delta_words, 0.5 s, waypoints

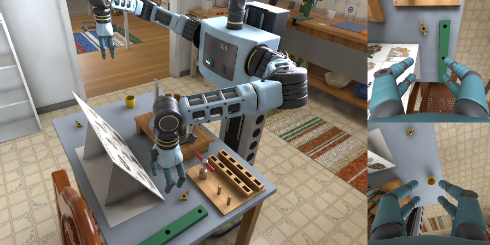R -319 442 1110, 0 100 0, -32 0 95, 38, tips 19 -27 131, 19 27 131, -19 26 131, -19 -26 131. L -27 565 508, -1 100 2, 55 2 -83, 56, tips 19 36 131, 19 -36 131, -19 -36 131, -19 35 131. Base. Camera 734, 2 59 81, 100 -4 0

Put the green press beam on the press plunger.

R right 0 tipaway 0 close 1t500500500i500500500m500500500r500500500 L right 6 down 126 near 71 tipnear 2 ccw 4 tipright 1 open 1t500500500i500499500m500500500r500500500 B500500500
